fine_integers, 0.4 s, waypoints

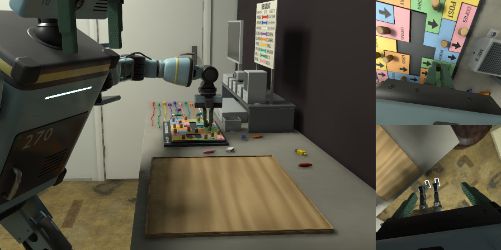R 411 -233 414, 0 0 -100, 0 -100 0, 110. L 252 772 39, 0 1 -100, 91 42 0, 12. Base. Camera 789 -777 444, -36 90 -24, 93 38 0
41082,-23252,41395,-31414,1,-34,11000,25163,77206,3900,-16823,-26475,-131,1167,0,0,0

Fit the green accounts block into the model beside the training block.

41084,-23244,41396,-31414,1,-33,11000,25158,77209,3799,-16820,-26482,-143,2667,-5,13,0
